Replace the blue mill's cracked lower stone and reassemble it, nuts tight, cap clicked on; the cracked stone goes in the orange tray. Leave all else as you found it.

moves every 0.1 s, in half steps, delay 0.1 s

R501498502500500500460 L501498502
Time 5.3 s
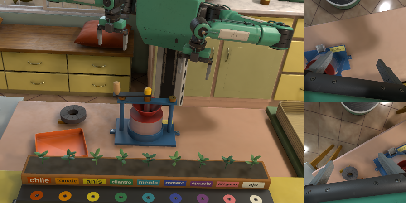C534 R471683632500600501595500468110e395639686 L561691593500600500595500469110e650649615

R490498509500500500460
R472496519500500500460
R449492533498500501476
R430490543
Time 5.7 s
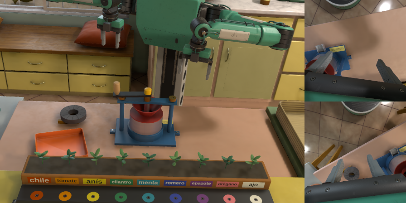C534 R467683634500600501595500468050e393640688 L561691593500600500595500469110e650649615

R432490544
R448492535e476506556
R472496519500500500500
R492498507
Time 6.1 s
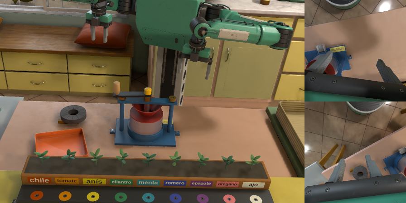C534 R454681642500600500595500468050e386642703 L561691593500600500595500469110e650649615

hold
R501498502
hold
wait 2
R501498504
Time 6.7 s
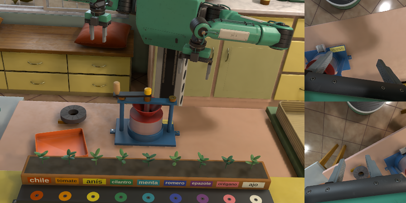C534 R453681642500600500595500468050e385642704 L561691593500600500595500469110e650649615

hold
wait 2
R501498502 B503497505
B512490518
B523481535
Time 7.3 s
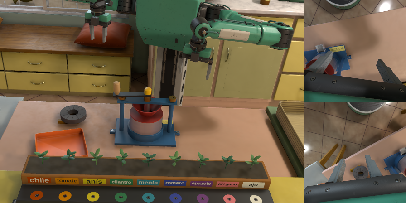C534 R454680641500600500595500469050e385642703 L562691593500600500595500470110e650649616

B533473549
B540467559
B544464565
B544465566
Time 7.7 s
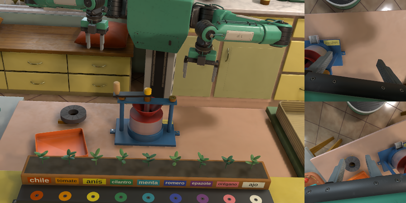C534 R453681616500600500599500485050e377642672 L567691586500600500599500485110e651649622

B540468560
B533473550
B523481536
B512490519
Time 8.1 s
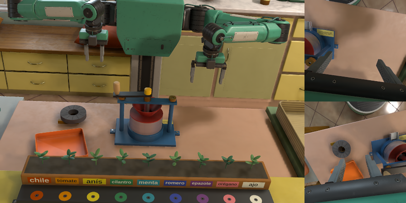C534 R456681593500600500600500500050e372642631 L573691580500600500600500501110e652649631

hold
hold
hold
hold
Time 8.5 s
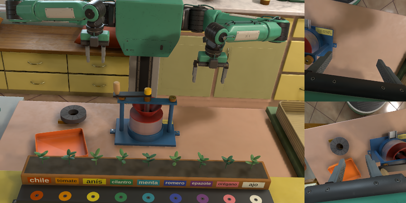C534 R458680590500600500600500504050e372642624 L576691581500600500600500504110e652649633

hold
hold
hold
hold
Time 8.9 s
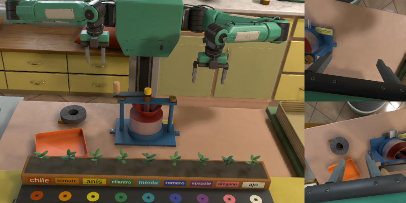C534 R457681589500600500600500503050e372642623 L575691580500600500600500504110e652649633

hold
R503498501
R517498495
R537498484
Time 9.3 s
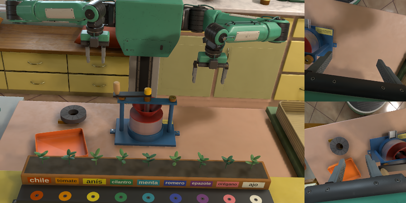C534 R458681589500600500600500503050e372642623 L576691580500600500600500504110e652649633

R564498471
R585496463
R594496460e584480434
R596496459e588480439
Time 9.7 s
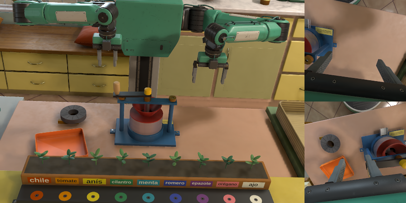C534 R470681583500600500600500503050e383640613 L575691580500600500600500504110e651649633

R598494459e591482444
R596496457
R596498457
R594502458
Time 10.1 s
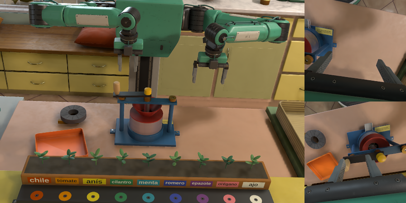C534 R492680574500600500600500503050e403636601 L576691580500600500600500504110e652649633

R585516463
R570534470
R543540482
R515538493
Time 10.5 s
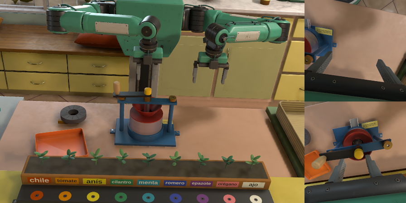C534 R511684565499600500600501503050e422637593 L576691580500600500600500504110e652649633

R498522501
R496506501
hold
hold
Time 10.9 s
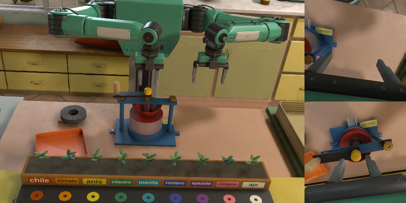C534 R513689564500600500600500503050e423640592 L576691580500600500600500504110e652649633

hold
R497498503
R495498504
hold
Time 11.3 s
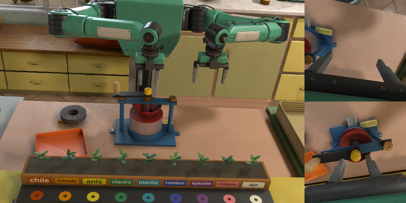C534 R513689564500600500600500503050e423640592 L576691580500600500600500504110e652649633

R496498501
hold
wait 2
R500510500
R502522499
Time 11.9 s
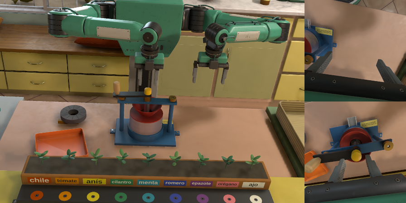C534 R513689564500600500600500503050e423640592 L576691580500600500600500504110e652649633

R502528499e503510497
R501530502
R499526503
R497520503
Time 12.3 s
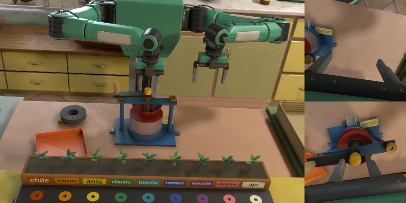C534 R513696564500600500600500503050e424642591 L576691580500600500600500504110e652649633

R498512501
hold
R499500503
R497498503500500500460
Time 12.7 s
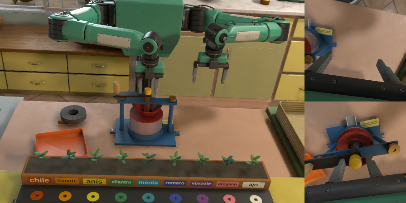C534 R513699564500600500600500503050e423644591 L576691580500600500600500504110e652649633

R497498503500500500460
R499498503500500500463
hold
R498496501
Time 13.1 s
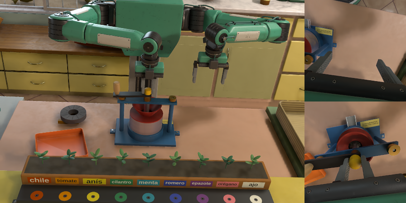C534 R513699564500600500600500503028e423644591 L576691580500600500600500504110e652649633

R498488501
R497478503
R497474503
R499474503
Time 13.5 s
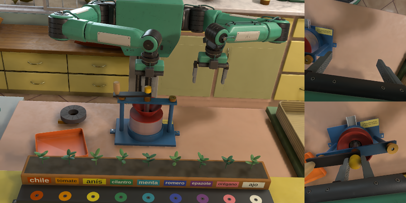C534 R513696564500600500600500503028e424643591 L576691580500600500600500504110e652649633

R499474503
R499476503
R499484503
hold
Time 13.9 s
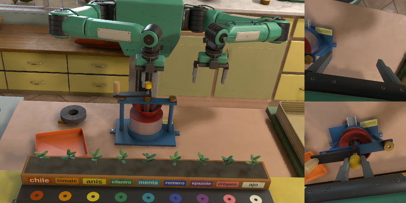C534 R513691564500600500600500503028e424641592 L576691580500600500600500504110e652649633

hold
hold
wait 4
R492484494499504498500 L499480503
R484470482499510498500 L496462501500502500500
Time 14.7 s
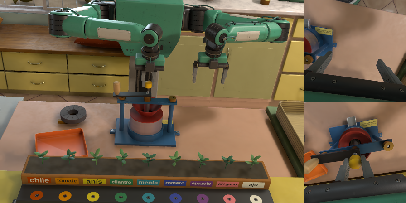C534 R513691564500600500600500503028e424640592 L576691580500600500600500504110e652649633

R464470459500516500500 L483460499500510500500
R445482433500522500500 L467470496500520500460
R436492417500526500500 L448482489500530500460
R433500414500528500500 L437492486499536498460
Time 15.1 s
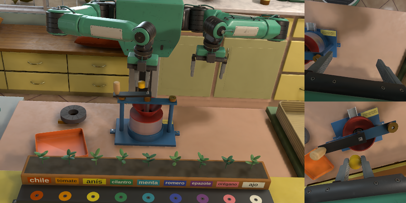C534 R505686552500600500599500489028e421639593 L571683579499600500600501493098e649646630

R433508414500528500500e494508500 L435496487499538498463
R434520418498528501500e499514496 L436498489500538500500
R441540424498528501500e502524493 L434498489501538502500
R448562435500528500500 L433498487500538500500
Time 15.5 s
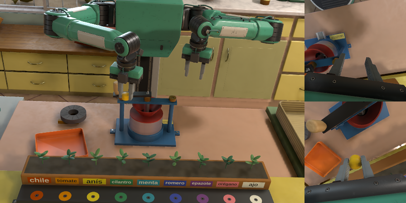C534 R491689533500600500595500469028e419641593 L557683576500600500594500465050e639645620

R461582449498526501500 L433498487500538500500e445494459
R475596468498526501500 L435500487500538500500e446494462
R487604485498528501500 L435498487498538501500
R494606495500528500500 L435498487498536501500
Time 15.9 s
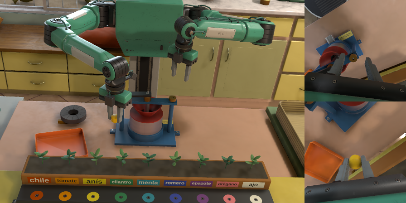C534 R484708523500600500586500450028e419650591 L543683572500600500580500440050e628643611

R498608501500528500500 L435498487501536502500
R501608502500528500500 L435498487501538502500
R501606502497526499500 L435498487498538501500
R501600502497524499500 L436498489498538501500
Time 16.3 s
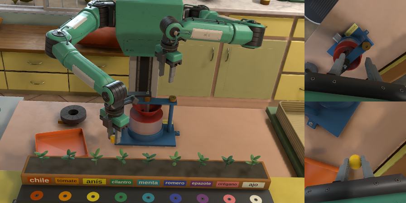C534 R483729522500600501576501435028e419662590 L530683569500600501562501422050e615644603

R501580502500520500500 L436498489500538500500e438500476
R501558502500514500500 L435500487500536500500e436498478
R501536502498508501500 L437502486498536501500e437502480
R501522504 L438508488498538501500e438506482
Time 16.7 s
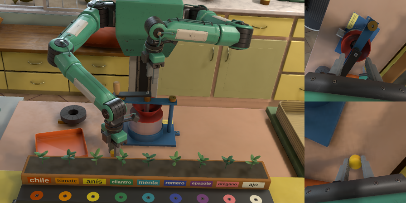C534 R483749522500600500564500423028e421671590 L514683565500600501534500406050e602643598

R501510504500500500500 L447524492500538500500
L460540494500536500500
R501500502 L478546496499530503500
L493540498499520503500
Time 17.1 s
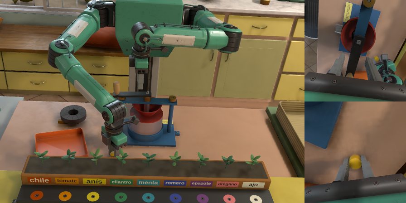C534 R483750523500600500564500423028e421673590 L504690563500600500507500400050e591646594

L501522502500510500500
L501506502
hold
hold
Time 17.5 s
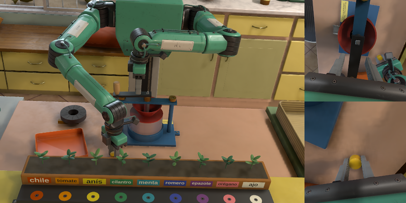C534 R483750522500600500564500423028e421673590 L503694563500600500500500400050e590650594

hold
hold
L501496504
hold
L503496503
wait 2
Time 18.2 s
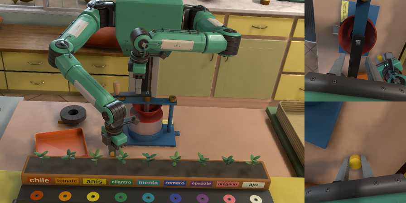C534 R483750522500600500564500423028e421673590 L503694563500600500500500400050e590650594

hold
R501500502500500500522 L501514502498496494500
L501528502499494490500
L501528502500496492500
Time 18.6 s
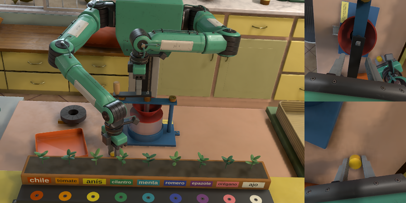C534 R483751522500600500564500423043e422673590 L504696563503600500502500400050e590650594

L501522502
L501514502
hold
L501500502
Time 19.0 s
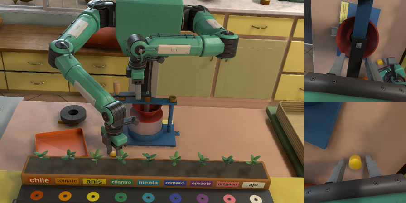C534 R483751522500600500564500423050e422673590 L503700563506600500503500400050e588652593

L501498504500500500460
L501498504500500500460
L501498502500500500460
L501498502500500500490
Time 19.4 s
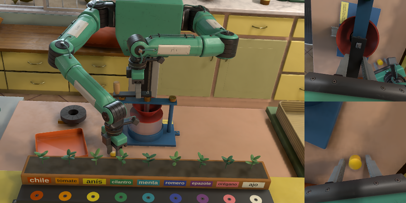C534 R483751522500600500564500423050e422673590 L503700563506600500503500400031e588652593

R501494504 L501496502501500502490
R501478502 L501488502500500506490
R501454502 L503476501499500511500
R501426504500508500500 L503462503
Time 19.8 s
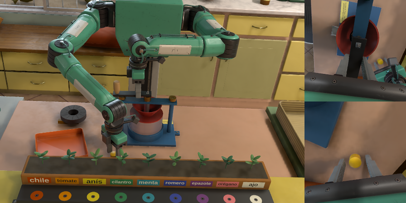C534 R483748522500600500564500423050e421672590 L503699563503600500503500400031e589652593

R501404504500516500500e497450499 L505450503499502504500e503478503
R499392503500520500500 L520444498501508502500e513472507
R499390503500522500500 L542444493501514502500
R504390505500522500500 L570462484501518502500
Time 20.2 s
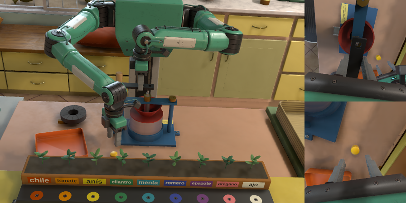C534 R483727522500600500554500416050e419661590 L506689562500600500499500400031e592648594

R509390510500522500500 L594482479500520500500
R517394522500522500500 L606494477500522500500
R526400536500520500500 L607498479500522500500e575506527
R538416553500520500500 L605498480500520500500
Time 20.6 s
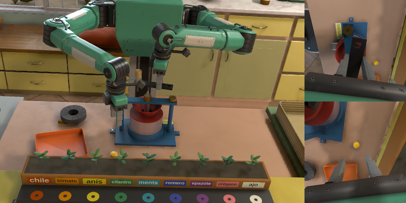C534 R486704525500600500539499408050e418650591 L527686557500600500483500401031e606648598

R549434569500520500500 L602496478500520500500
R557458581502522499500e511468503 L602496478500522500500
R561478586502522499500 L602500476500522500500
R564490589500520500500 L602510476500522500500
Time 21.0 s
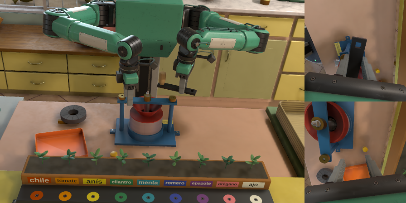C534 R496692541500600500524500403050e418641593 L550686552500600500467500406031e621650605

R564496589500520500500 L598522480501520502500e552520532
R560502584502520499500 L589540483499520503500e544524528
R553506574502518499500 L577560484498522501500e537530524
R534514548500512500500 L555580487500522500500
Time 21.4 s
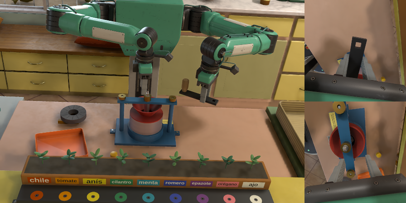C534 R510692559500600500509500400050e422637593 L570693548499600500452500412031e633654613

R514520523500508500500 L536592493500522500500
R501516510 L516598499500522500500
L503600501500522500500
L499600503500520500500e497540499
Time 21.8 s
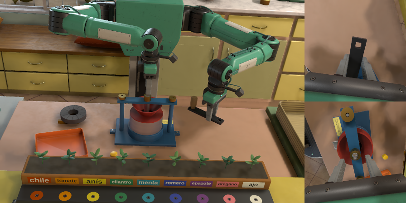C534 R513696564499600500504500400050e424637592 L578715546500600500438500422031e638664616

L497602505500520500500
L499598503501520502500
L497594503501520502500
R498498501 L497574503498516501500
